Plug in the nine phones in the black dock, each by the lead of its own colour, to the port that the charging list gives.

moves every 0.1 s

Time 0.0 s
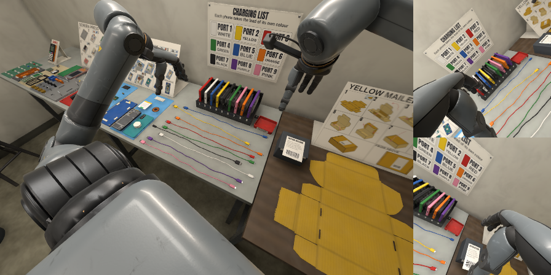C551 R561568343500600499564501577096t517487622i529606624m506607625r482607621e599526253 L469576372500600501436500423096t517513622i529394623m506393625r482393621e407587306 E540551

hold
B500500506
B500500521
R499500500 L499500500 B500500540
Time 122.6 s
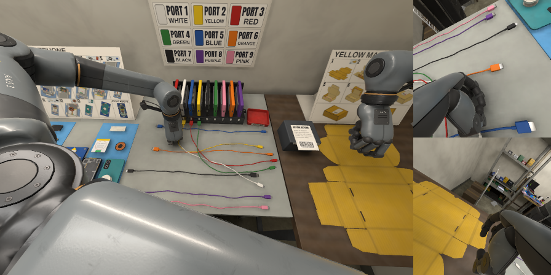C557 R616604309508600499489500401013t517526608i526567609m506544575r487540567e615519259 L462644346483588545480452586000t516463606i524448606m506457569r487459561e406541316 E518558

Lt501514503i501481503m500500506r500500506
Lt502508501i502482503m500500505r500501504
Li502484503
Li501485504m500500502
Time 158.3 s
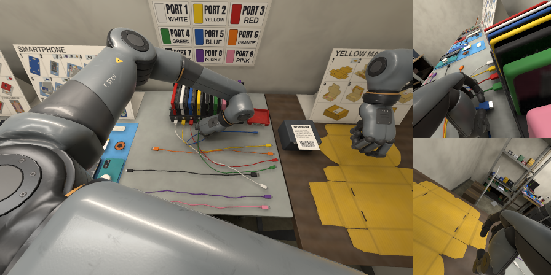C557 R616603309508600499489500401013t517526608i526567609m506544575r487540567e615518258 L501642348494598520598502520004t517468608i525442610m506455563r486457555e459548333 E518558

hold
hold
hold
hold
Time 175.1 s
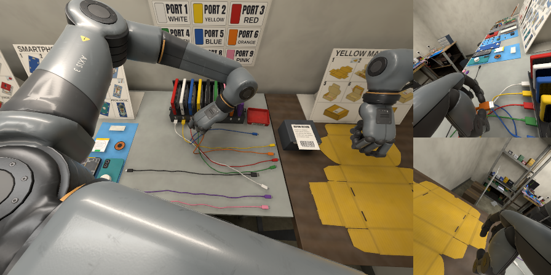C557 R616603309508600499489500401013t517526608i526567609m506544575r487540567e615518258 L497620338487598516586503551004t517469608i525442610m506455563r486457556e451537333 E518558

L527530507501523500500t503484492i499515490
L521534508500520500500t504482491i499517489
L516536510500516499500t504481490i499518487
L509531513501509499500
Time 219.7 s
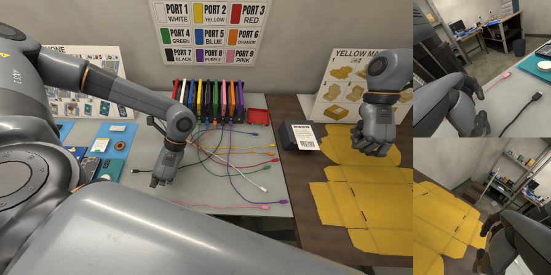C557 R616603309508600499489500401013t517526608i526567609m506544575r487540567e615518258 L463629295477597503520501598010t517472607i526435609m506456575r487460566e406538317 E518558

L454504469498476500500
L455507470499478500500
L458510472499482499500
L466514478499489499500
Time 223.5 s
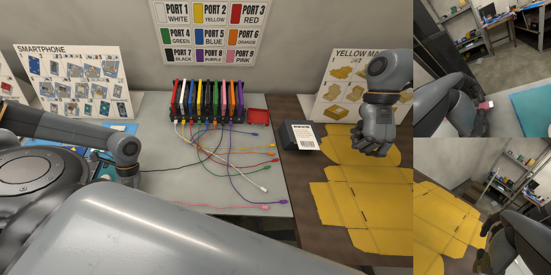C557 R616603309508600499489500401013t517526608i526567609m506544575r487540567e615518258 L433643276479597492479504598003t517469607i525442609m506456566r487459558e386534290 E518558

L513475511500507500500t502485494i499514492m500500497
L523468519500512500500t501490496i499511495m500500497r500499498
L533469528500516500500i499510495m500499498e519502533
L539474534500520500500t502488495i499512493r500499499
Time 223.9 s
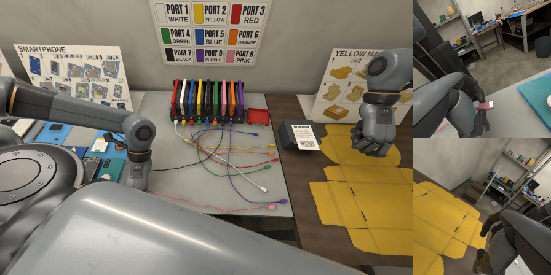C557 R616603309509600499489500401013t517526608i526567609m506544575r487540567e615518259 L444630286479598496498503600003t517469608i525442610m506455563r487458556e389533296 E518558

R501501500 L543480538500522501500t503486493i499513491r500499500
R500500500 L545484537500522501500t503484492i499515490
R500500500 L546486536500522500500t504483491i499516489
L547489536500522500500t504481490i499518488e555503541
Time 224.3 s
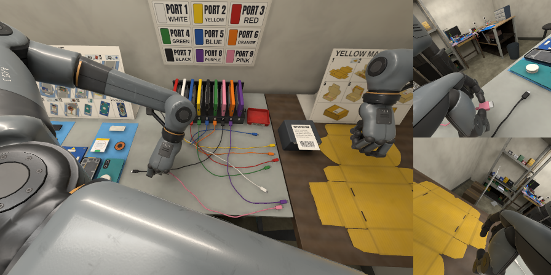C557 R616603309509600499489500401013t517526608i526567609m506544575r487540567e615518258 L463623302478597503531504595003t517468608i525442609m506455563r486457556e408536318 E518558

L548492536500522500500
L549493535501522499500t503481490
L549495533501522499500
L549497532501522500500
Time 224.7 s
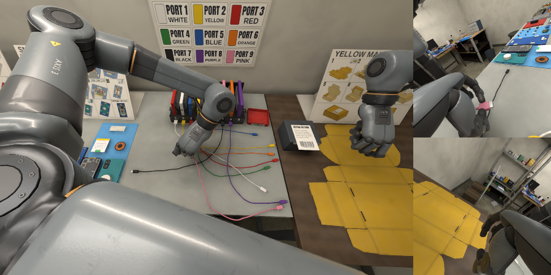C557 R616604309509600499489500401013t517526608i526567609m506544575r487540567e615519258 L485621317480598510560504580003t517468608i525442610m506455563r486457556e433538330 E518558

L551499531501522500500
L552501529501522499500
L553505527501522499500
L554508525501523499500
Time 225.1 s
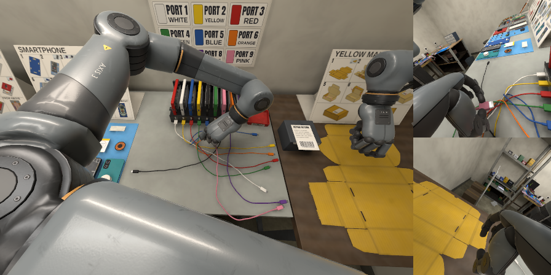C557 R616604309509600499489500401013t517526608i526567609m506544575r487540567e615519258 L508622329485598515583504556003t517468608i525442610m506455563r486457556e458541333 E518558

L553513523501523499500
L551519522501522499500
L546526521502520499500
L540532521502517499500
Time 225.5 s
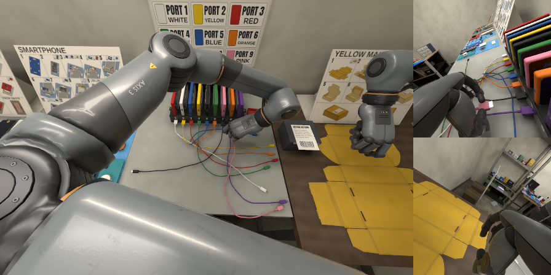C557 R616604309509600499489500401013t517526608i526567609m506544575r487540567e615519258 L530631338490598520596504528003t517468608i525442610m506455563r486457556e481547327 E518558

L527533521501511499500
L515528521501506499500
L506518519
L500510514
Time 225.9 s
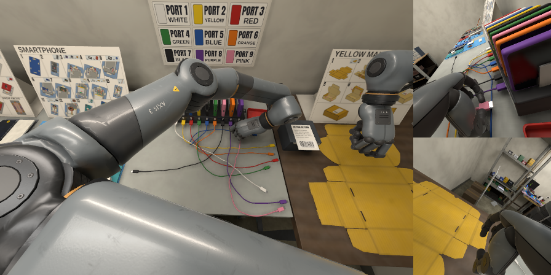C557 R616604309508600499489500401013t517526608i526567609m506544575r487540567e615519258 L536641346492598520598504521003t517468608i525442610m506455563r486457556e492556319 E518558

L499504508t504482491i499517489
Lt503487494i499513492r500499499
L499500501t502491496i499509494
hold
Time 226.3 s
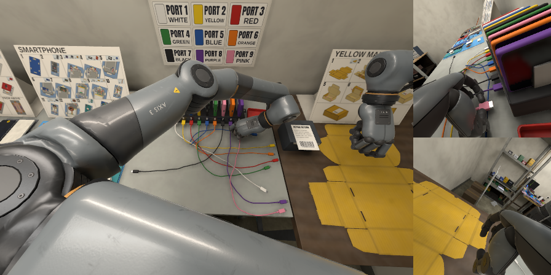C557 R616604309508600499489500401013t517526608i526567609m506544575r487540567e615519258 L536642347493598521598503521004t517469608i525442609m506455563r486456556e492557319 E518558

hold
Li499509495r500501501
hold
hold
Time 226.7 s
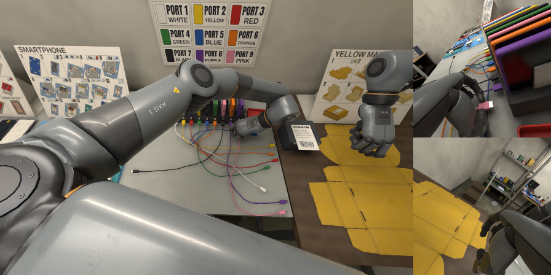C557 R616604309508600499489500401013t517526608i526567609m506544575r487540567e615519258 L536642347493598521598503521004t517469608i525442609m506455563r486457556e492557319 E518558

hold
hold
hold
hold
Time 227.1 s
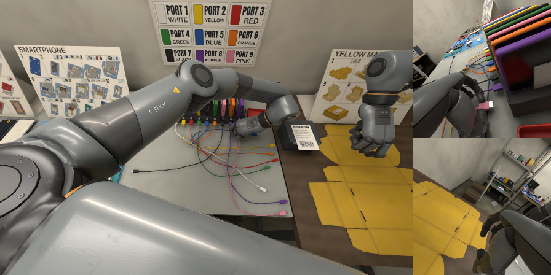C557 R616604309508600499489500401013t517526608i526567609m506544575r487540567e615519258 L536642347493598521598503521004t517469608i525442609m506455563r486457556e492557319 E518558

hold
hold
hold
L500500505500501500500
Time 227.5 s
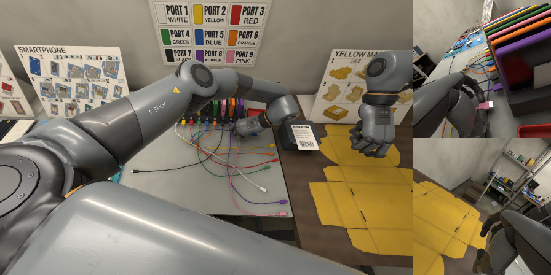C557 R616604309508600499489500401013t517526608i526567609m506544575r487540567e615519258 L536642347493598521598503521004t517469608i525442609m506455563r486457556e492557319 E518558

L500500510499501500500
L500499511
L500499509499501499500
L500500508
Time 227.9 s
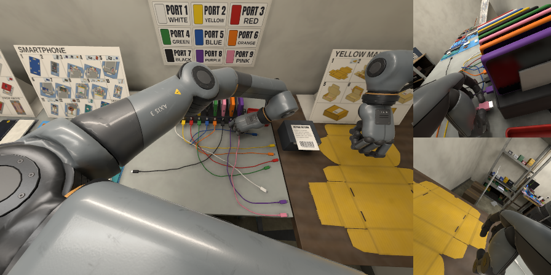C557 R616604309508600499489500401013t517526608i526567609m506544575r487540567e615519258 L536642352494598519598503519004t517469608i525442609m506455563r486457557e493558319 E518558

L500500506
L501500504
L501499504
L500499504
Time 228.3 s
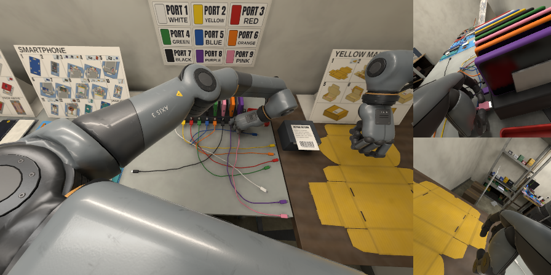C557 R616604309508600499489500401013t517526608i526567609m506544575r487540567e615519259 L537642354494598519598503519004t517469608i525442609m506455563r486457557e494559318 E518558

L499500504t502490496i499510494m500500501
L500501504t502491496i499509494
L500500505t503490496i499510494
L500500506t503488495i499512493
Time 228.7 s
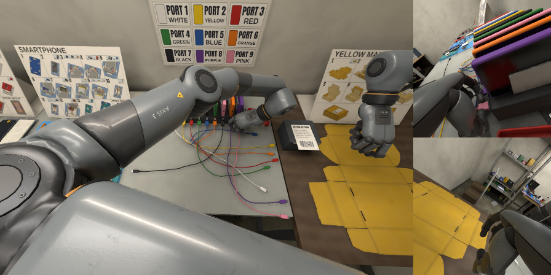C557 R616603309508600499489500401013t517526608i526567609m506544575r487540567e615519259 L537642355494598519598503519003t517468608i525442609m506455564r486457556e494559318 E518558

L500501506t504486494i499513492
L500501507t504484492i499515490
L500501508t505483492i499517489
L500501509t506481490i499518487
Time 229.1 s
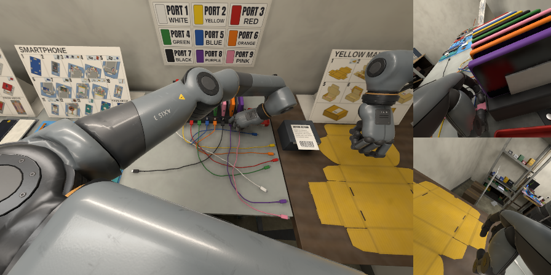C557 R616603309509600500489500401013t517526608i526567609m506544575r487540567e615519259 L537642357493598519598503519003t515468608i525442609m506455564r486457557e495560317 E518558

L500501509
hold
L500501508
hold
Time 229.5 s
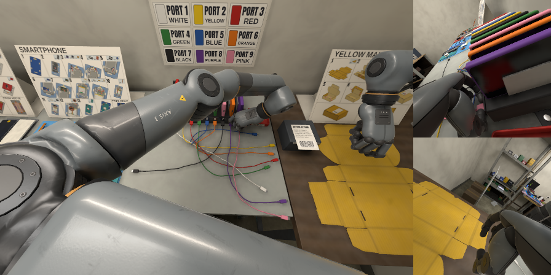C557 R616603309508600499489500401013t517526608i526567609m506544575r487540567e615519259 L537642357493598519598503519003t515468607i525442609m506455564r486457557e496560317 E518558

hold
L500501505
hold
hold
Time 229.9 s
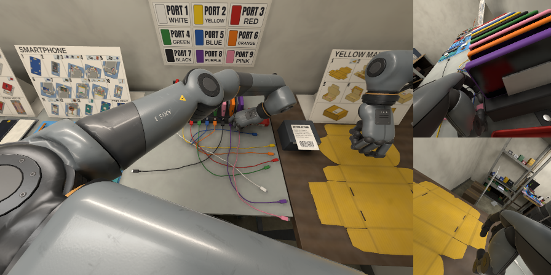C557 R616603309508600499489500401013t517526608i526567609m506544575r487540567e615519259 L537641357493598519598503519003t515468607i525442609m506455564r486457557e496560317 E518558

hold
L500501503t507483492i499517489
L500500501t503492497i499508496
Lt500501500i500499500
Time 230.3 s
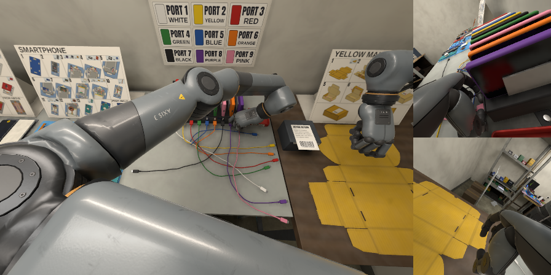C557 R616603309508600499489500401013t517526608i526567609m506544575r487540567e615519259 L537641357494598520598503519003t515468608i525442609m506455564r486457557e495560317 E518558

hold
Lt500502500i500498500
Lt500503500i500497500
Lt500505500i500496500
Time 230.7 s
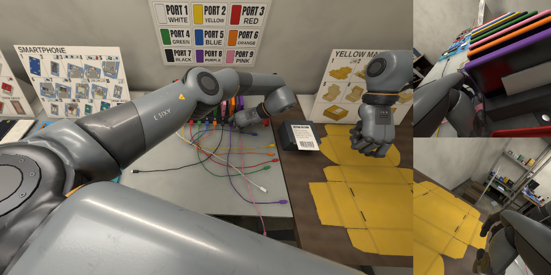C557 R616604309508600499489500401013t517526608i526567609m506544575r487540567e615519258 L537641357494598520598503519007t515470607i525440609m506455564r486457557e495560317 E518558

Lt500503500i500495500m500500502r500501502
hold
hold
hold
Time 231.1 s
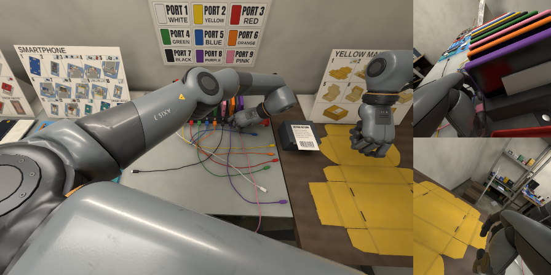C557 R616604309508600499489500401013t517526608i526567609m506544575r487540567e615519258 L537641357494598519598503519011t515472607i526436609m506455565r487458558e495560317 E518558

Li500499500
hold
hold
hold
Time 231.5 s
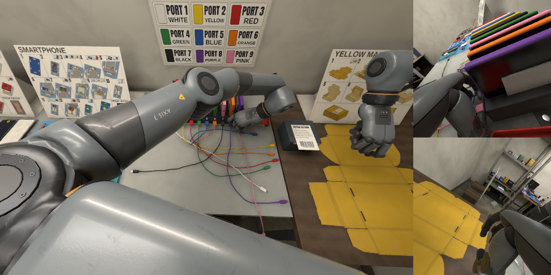C557 R616604309508600499489500401013t517526608i526567609m506544575r487540567e615519258 L537641357494598519598503519011t515472607i526435609m506455565r487458558e495560317 E518558

hold
hold
hold
hold
